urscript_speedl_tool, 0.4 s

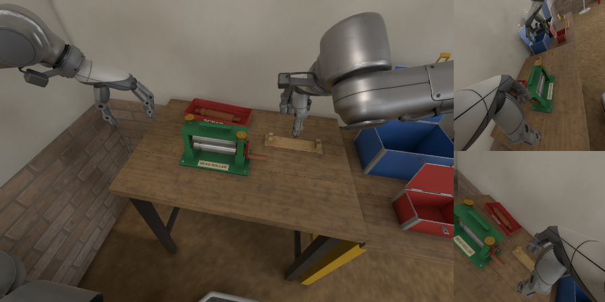R 158 318 395, 0 100 0, 0 0 100, 69, tips 12 8 134, 26 94 136, 7 93 135, -11 43 71. L -247 321 413, 0 100 0, -89 0 -45, 69, tips 12 -8 134, 25 -93 136, 6 -94 136, -12 -94 132. Base. Head 9 47. Camera 572, 0 74 67, 100 0 0

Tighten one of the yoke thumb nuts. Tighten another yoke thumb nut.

halt
